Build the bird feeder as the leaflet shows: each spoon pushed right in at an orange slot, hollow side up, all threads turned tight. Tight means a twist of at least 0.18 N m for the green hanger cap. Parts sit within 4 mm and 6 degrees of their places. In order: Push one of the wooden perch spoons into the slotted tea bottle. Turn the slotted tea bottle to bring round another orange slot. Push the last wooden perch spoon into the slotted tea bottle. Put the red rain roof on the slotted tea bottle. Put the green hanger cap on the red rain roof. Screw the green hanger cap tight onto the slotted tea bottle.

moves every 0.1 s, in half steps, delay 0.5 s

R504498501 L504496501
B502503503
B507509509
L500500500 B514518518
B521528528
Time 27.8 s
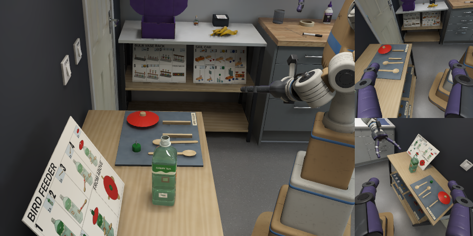C530 R588565573443548433419482555126t500426646i500574647e630547671 L567610488482544588598507517126t500575646i500426647e630542426

B527536536
L495500493 B531543542
B534548548
B538553553
B540555555
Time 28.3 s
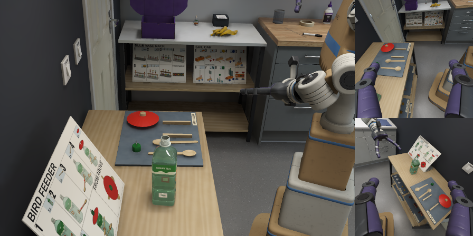C530 R581565566447547430416482551126t500426646i500574647e616547664 L564610480478544587597507521126t500575646i500426647e629542420

B539556554
B537553552
B536550550
B532544544
B528538537
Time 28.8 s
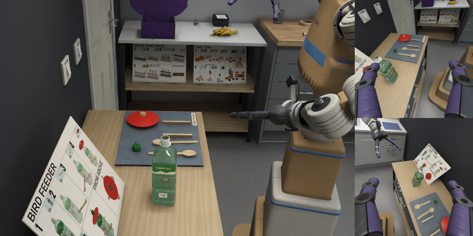C530 R554565532460548422408482535126t500426646i500574647e572547637 L553610445463544582592507538126t500575646i500426647e628542399

B521529528
R505496509 B516521521
B508510511
hold
hold
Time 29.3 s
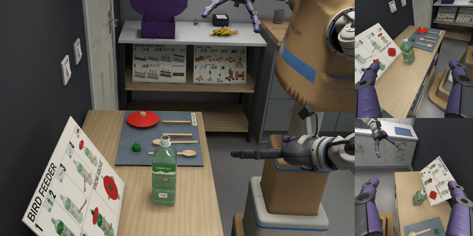C530 R534566497474548416404482519126t500426646i500574647e536547604 L548611411450544574584507553126t500575646i500426647e631542379

hold
hold
hold
R502502501 L502502501
R503510505e500514500 L505508504e500510500
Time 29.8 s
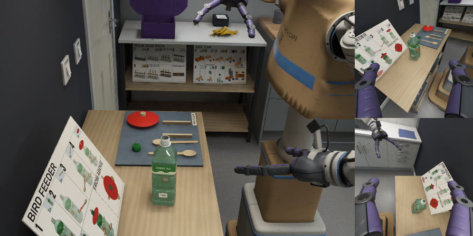C530 R531565490477548415403482516126t500426646i500574647e528547596 L549610404447544572582507557126t500575646i500426647e632541374

R505520507e500528497 L505520507e498524499
R505532504e498540496 L502532504e496536499
R503544502e497548495 L502542501e494544498
R502552501e498554496 L502550501e493546497
R503550502e497554498 L502548501e495548496
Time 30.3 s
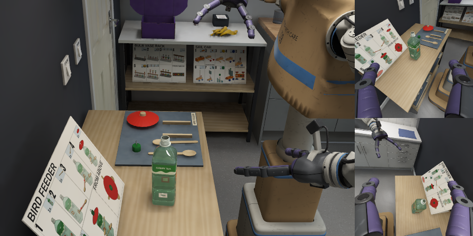C530 R531567489477548415403482516126t500426646i500574647e528549596 L548612403447544572582507557126t500575646i500426647e632543374

R503540502e498544496 L503540502e498542499
R503536502e500540497 L503536502e498538499
R503536502e500540497 L503536502e497538500
R503540502e500546497 L503540502e497544500
R503542502e498548496 L502542504e498546499
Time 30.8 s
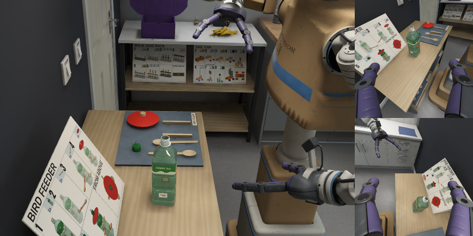C530 R531579489477548415403482516126t500426646i500574647e527561595 L548624403447544572582507557126t500575646i500426647e631554373

R503540502e498546496 L500540503e498544499
R502538504e498542499 L502538501e497542500
R502544504e498546499 L503542502e497544500
R502544504e498548499 L503542502e498546499
R503538502e498544496 L503538502e498542499
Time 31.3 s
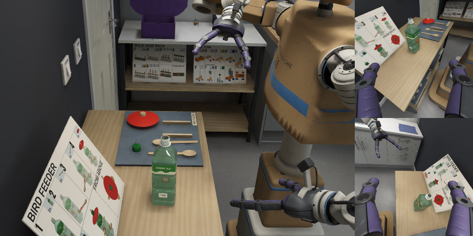C530 R531590489477548415403482516126t500426646i500574647e527573595 L548635404447544572582507557126t500575646i500426647e630565373

R503538502e498542496 L502538501e497540500
R503536502e498540496 L503536502e499540502
R503528502e500534497 L502526504e503538502
R503516502e498524496 L502516504e503526502
hold
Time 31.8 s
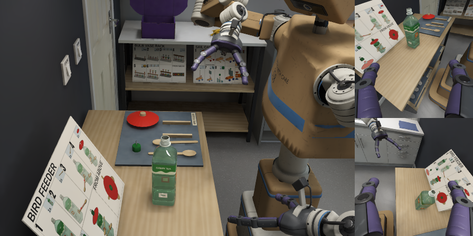C530 R531601489477548415403482516126t500426646i500574647e527584595 L548646404447544572582507557126t500575646i500426647e630576373

L502498501
hold
hold
hold
L499488507498504506500t500492500i500508500
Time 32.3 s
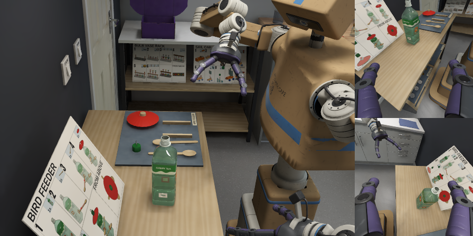C530 R531608489477548415403482516126t500426646i500574647e527591594 L548653404447544572582507557126t500575646i500426647e631583374

L493474515494512511500t500488500i500512500
L482448529488524524500t500489500i500512500
L470426540484534539500t500491500i500511500
L463420550481544549500t500493500i500511500
L458430559478550557500i500509500
L453452565477554564500t500495500i500504500
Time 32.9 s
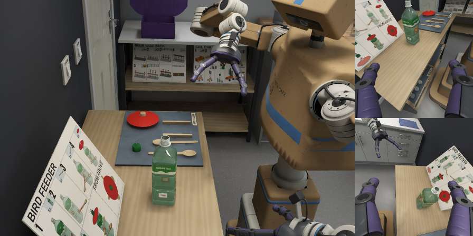C530 R531608489477548415403482516126t500426646i500574647e527591594 L548651404447543573583510555123t500570646i500430647e630582374

L450474573477558571500t500496500i500499500
L449488577476562575500t500498501i500510500
L452494577476562575500t500499500i500502500
L454496576477562577500t500499500i500501500
L457496573479562578500t500489499i500512499e364624504
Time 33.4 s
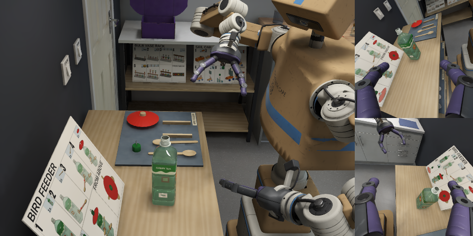C530 R531608489477548415403482516126t500426646i500574647e527591594 L539634417460538583584551517093t500557646i500447647e622584370

L462494570479562578500t500498499i500498499e354600526
L469494567479562575500i500497500e362546541
L475494560475558572500t500504500e388494538
L480494548474552568500e413464533
L483494537472550567500e435444530
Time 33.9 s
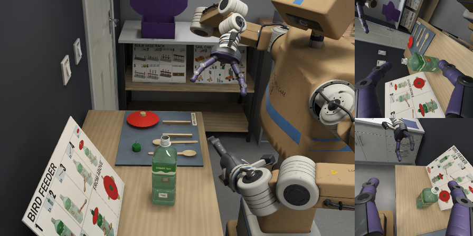C530 R531608489477548415403482516126t500426646i500574647e527591594 L526632436485538591527590467086t500553647i500450647e593606366

L482496532469550570500e446438526
L482494529469552570500e456430529
L482494529469556567500e457428535
L481492531470560563500e457422545
L482494529469562558500e460424550
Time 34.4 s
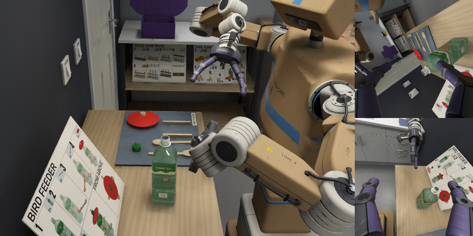C530 R531608489477548415403482516126t500426646i500574647e527591594 L518632450503553585448574456086t500551646i500449647e566605374

L483494528470562553500e464428555
L483494528471564549500e464434561
L482494529471568543500e467430571
L482496529469574542500e469432580
L482496532469578539500e474432590
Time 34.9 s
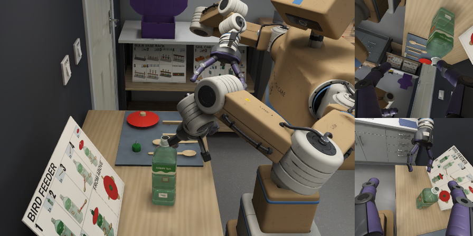C530 R531608489477548415403482516126t500426646i500574647e527591594 L512632457503575566403518484086t500552646i500449647e556586384

L482496532470578535500e482432596
L483496530469580529500
L483496528467582525500
L482498529468584521500
L482500529470580515500
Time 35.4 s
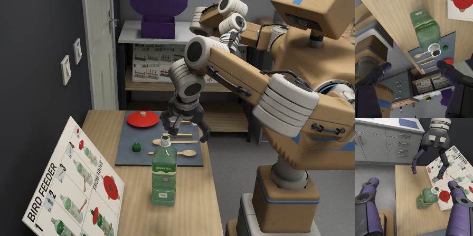C530 R531608489477548415403482516126t500426646i500574647e527591594 L507632463503591541413482546086t500552646i500449647e548568402

L480508525475566508500
L479518519482546506500
L479530514489528504500
L481536511496512502500
L486528504
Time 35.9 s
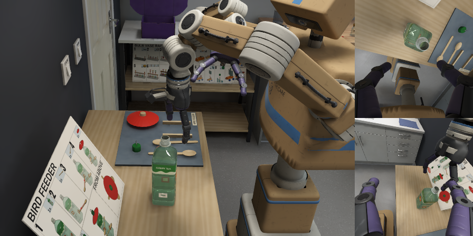C530 R531608489477548415403482516126t500426646i500574647e527591594 L501632470501599512473489596086t500552646i500449647e546556431

L493516502
hold
L503500500
hold
hold
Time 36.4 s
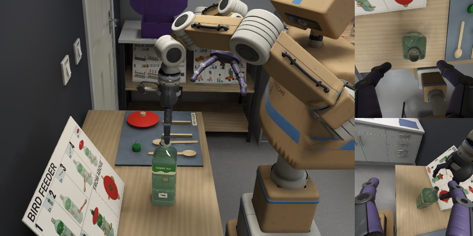C530 R531608490477548415403482516126t500426646i500574647e527591594 L495639474501600500504500600086t500552646i500449647e543560444

hold
hold
L504496498
L505496497
hold
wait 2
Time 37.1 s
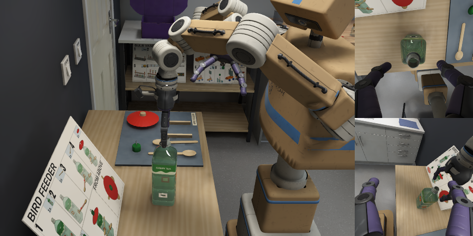C530 R531608490477548415403482516126t500426646i500574647e527591594 L494641474500600500504500600086t500552646i500449647e542560443

L506502499500502500500
L506508499
L507520501500504500500
L506534502500504500500
L504544501500504500500
L504548501
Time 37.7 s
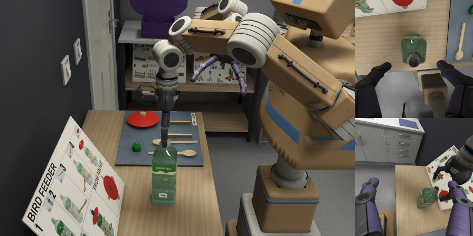C530 R531608490477548415403482516126t500426646i500574647e527591594 L494641474500600500504500600086t500552646i500449647e542560443

L506552499
L504550498
L503548500
L503542500
L503528500
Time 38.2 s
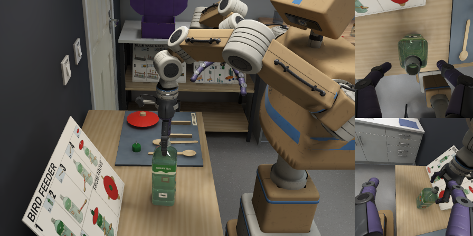C530 R531608490477548415403482516126t500426646i500574647e527591594 L495650475500600500507500600086t500552646i500449647e539565441

L503512500
hold
L504500498
hold
hold
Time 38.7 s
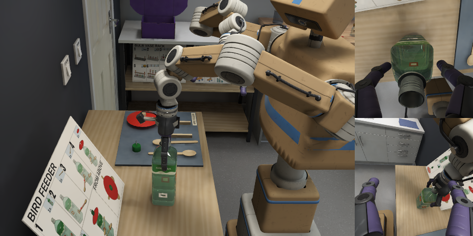C530 R531608490477548415403482516126t500426646i500574647e527591594 L495662475500600500507500600086t500552646i500449647e536571441

L501496498t500493500i500505500
L497496498i500511500
hold
Lt500499500i500504500
Li500503500
Li500500499
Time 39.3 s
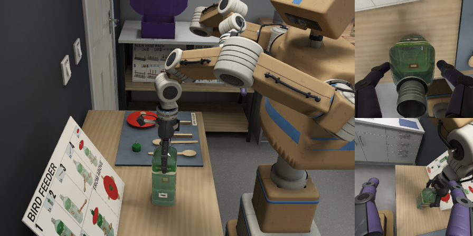C530 R531608490477548415403482516126t500426646i500574647e527591594 L495663474500600500507500600086t500551646i500449647e535572440

Lt500497500
Lt500496500
Lt500495500
Lt500499500i500506500
L504496498t500496500i500512500
L504492498
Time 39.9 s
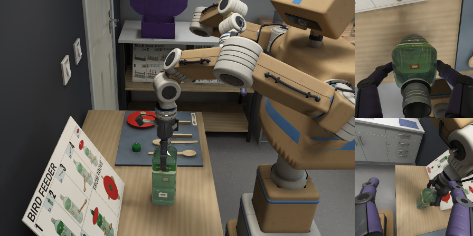C530 R531608490477548415403482516126t500426646i500574647e527591594 L494663474500600500507500600071t500545646i500458646e535572441

L503484500t500494499
L503476500t500493499
L507464498
L512454497
L530456491500496500500
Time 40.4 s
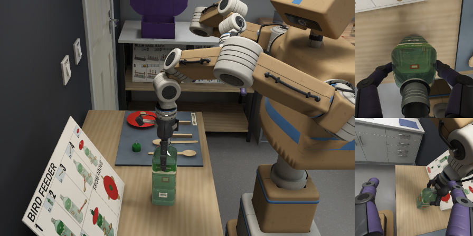C530 R531608490477548415403482516126t500426646i500574647e527591594 L494663474500600500507500600067t500544646i500460647e535572440

L547468483500492500500
L564482477500490500500
L574494475498490499500
L568506475500490497500
L556518481500492497500
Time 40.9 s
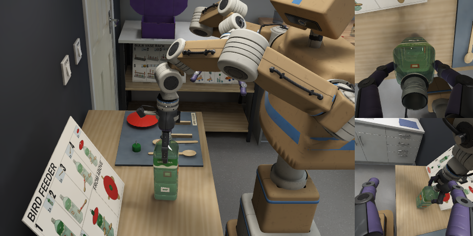C530 R531608490477548415403482516126t500426646i500574647e527591594 L497654473500600500506500600067t500543646i500460647e538566438

L534526489
L515524497
L506518499
L504510501
hold
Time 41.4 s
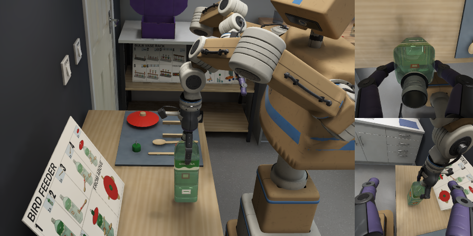C530 R531608489477548415403482516126t500426646i500574647e527591594 L513654468500600500497500600067t500543646i500460647e542563425

hold
hold
hold
hold
L500496503
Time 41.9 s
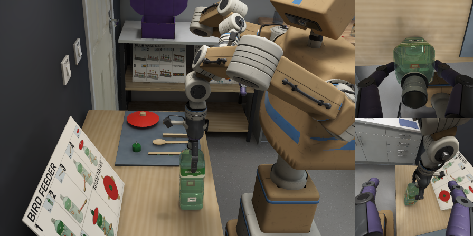C530 R531608489477548415403482516126t500426646i500574647e527591594 L515659467501600500497500600067t500543646i500460647e540565424

hold
hold
L503498500
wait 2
L501504498502498501500
L500510497
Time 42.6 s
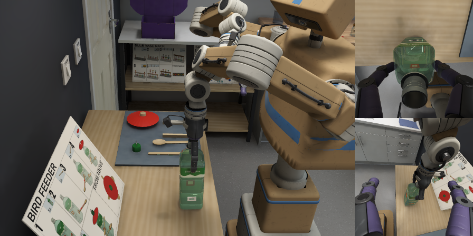C530 R531608489477548415403482516126t500426646i500574647e527591594 L514658467501600500497500600067t500543646i500460647e540565424

L501516496
L502516497
L501514498
L503510500
L503506500
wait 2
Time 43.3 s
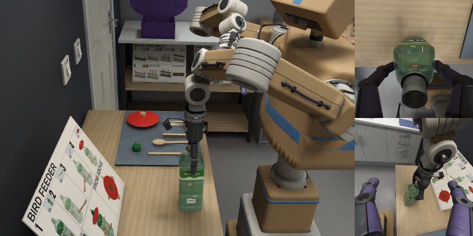C530 R531608489477548415403482516126t500426646i500574647e527591594 L514661467500600500496500600067t500543646i500460647e539567424

hold
hold
hold
hold
hold
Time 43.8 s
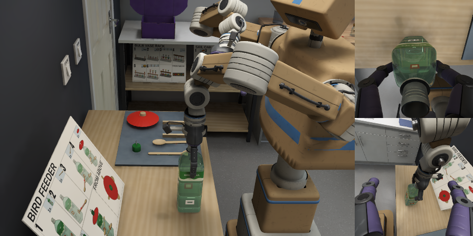C530 R531608490477548415403482516126t500426646i500574647e527591594 L514663467500600500496500600066t500543646i500460647e539568424

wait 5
R506494505
R513488513
R525478530
R535468543
R543460552
R543460552
R531470538
R519482521
R509492507
hold
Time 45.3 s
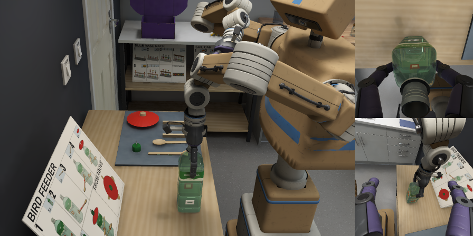C530 R536603497477547415403482516126t500426646i500574647e530584601 L514663467500600500496500600066t500543646i500460647e539568424

hold
hold
hold
R504496498
R505494497
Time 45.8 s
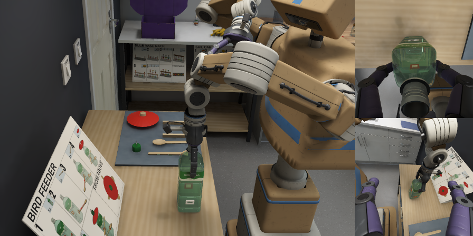C530 R541598504477548415403482516126t500426646i500574647e533581606 L514663467500600500496500600066t500543646i500460647e539568424

hold
hold
R504498498
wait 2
L500500503500502500500 B500500502
L498500506 B499501504
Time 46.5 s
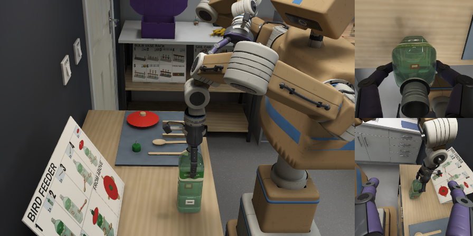C530 R542598503477548415403482516126t500426646i500574647e533580606 L514663467500600500496500600066t500543646i500460647e539568424

L495500509500504500500 B498501507
L492498514 B498501510
L489500517500504500500 B497501513
L485500522500506500500 B496501516
L484498523500508503500 B495501518
L482500526500508503500 B495501519
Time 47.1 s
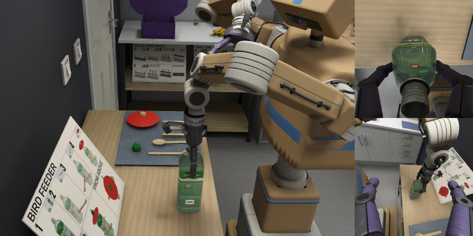C530 R542598502478548415403482515126t500426646i500574647e532580605 L514663467500600500497500600066t500543646i500460647e540568424

L479500529500510500500 B495501521
R503498500 L478498531500510500500 B495501522
L477500533502510501500 B494501523
L478500534502510501500 B494501524
L481498531500508500500 B494501523
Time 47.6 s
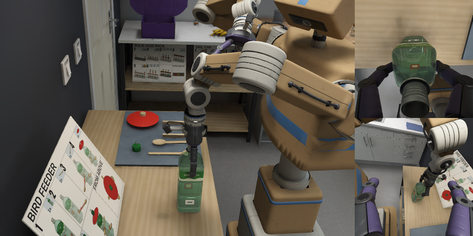C530 R545598498483548414402482509126t500426646i500574647e529580600 L514663467500600500497500600066t500543646i500460647e545569427

L479500532500508500500 B494501523
L481500531502508501500 B495501522
L482500529500510503500 B495502521
L483500525499508502500 B495502519
L485498522500506500500 B495501517
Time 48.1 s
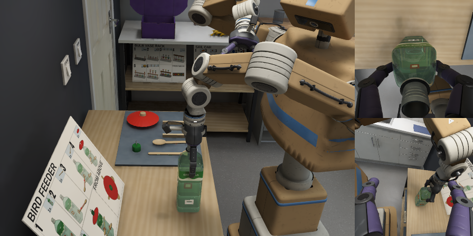C530 R549598493491548413402482501126t500426646i500574647e525580593 L514663467500600500497500600066t500543646i500460647e552571432

L488498518500506500500 B496500514
L490500515 B497500511
L494500511502504501500 B498501509
L498500506 B499501506
hold
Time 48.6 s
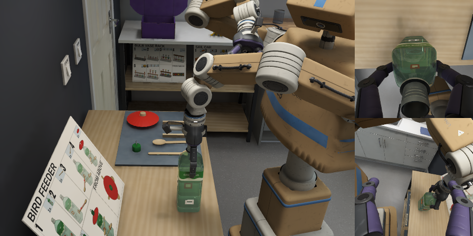C530 R553598488497548412402482493126t500426646i500574647e521580586 L514663467500600500497500600067t500543646i500460647e559573438

hold
hold
R497502500504502495500t500510500i500490500 L504498498
R489508501512506489500t500512500i500488500e506492512
R474520507522514479500t500511500i500489500e508486516
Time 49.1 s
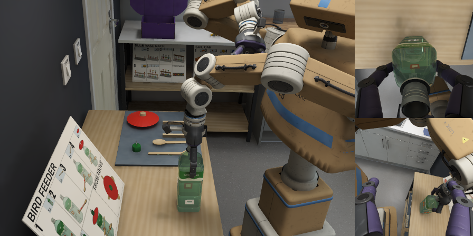C530 R554598487500548412402482491126t500426646i500574647e520580583 L514663467500600501497499600067t500543646i500460647e561575440

R459532516533522468500t500508499i500490499e507484513
R445548530544530458500t500506500i500489500e510482516
R438560540550536453500t500506500i500489500e513474518
R440568547549536455500t500506500i500488500e513478513
R444572548545534459500t500507500i500489497e511480509
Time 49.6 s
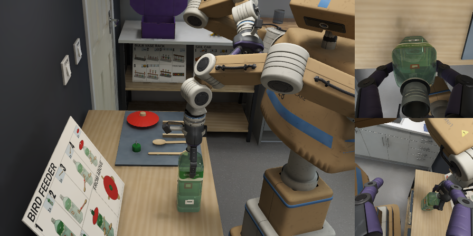C530 R551600488499555416401490494109t500437646i500562647e521578585 L514663467500600501497499600067t500543646i500460647e561574440

R446584549542534464500t500507500i500489493e504492501
R444588550539534467500t500508500i500488487e499498494
R444592558539534470500t500508498i500488486e496502492
R449588561537534473500t500508495i500489490e496502489
R454582568537534476500t500508491i500490495e496502489
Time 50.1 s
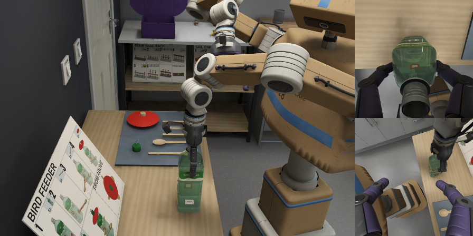C530 R535618499507583445407526527083t500447646i500546646e524573589 L514663467500600501497499600067t500543646i500460647e561574440

R457574570535534479500t500509489i500490499e496504486
R455574572533536481500t500511489i500495500e494506482
R450578575534536483500t500509492i500495500e488514473
R444582573534538486500t500507496e483526466
R441586571533538488500t500506499
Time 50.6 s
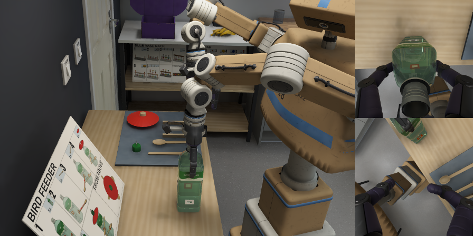C530 R520642516520594472431534564052t500459641i500528631e524574588 L514663467500600501497499600067t500543646i500460647e561574440

R439584567530536491500t500505500
R440578562528534494500t500507500
R445574556527532498500t500504499i500497499 L504498498
R453570549523528500500t500503500i500499500
R469560532516518502500t500500499i500497499
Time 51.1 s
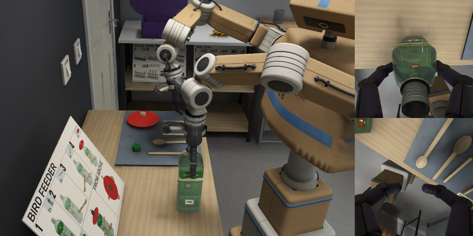C530 R506664536530595491462520590032t500473630i500521631e520579582 L514663467500600501497499600067t500543646i500460647e561574440

R486548514509510502500t500501500i500501500
R498530503
R504516498
R504506498
hold
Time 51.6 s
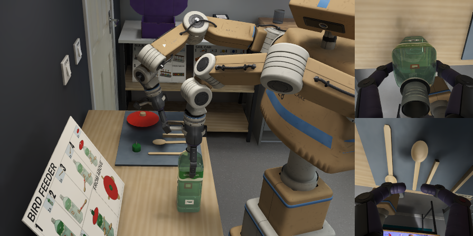C530 R492683550533594503488501599024t500479630i500519630e517593569 L514663467500600501497499600067t500543646i500460647e561574439

hold
hold
hold
hold
R508496499
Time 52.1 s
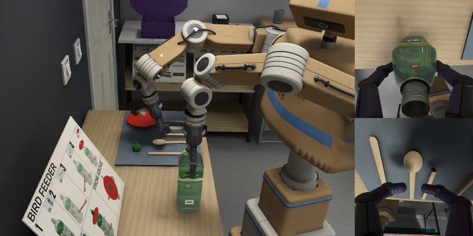C530 R491688551533594504489500599024t500479630i500520630e516597567 L514663467500600501497499600067t500543646i500460647e561574440

hold
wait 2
R507500498
R511506499
R516516500
R521526499
